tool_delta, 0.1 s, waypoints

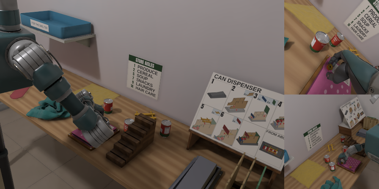R -197 817 1166, 0 100 -1, 48 1 88, 27, tips 14 26 124, 24 68 126, 6 68 125, -10 40 64, -22 40 57. Base. Camera 861, 5 47 88, 100 -10 0

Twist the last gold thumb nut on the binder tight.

R499503500500501410499t500501500i500500500m500500500r500500501l501500502 B500500500
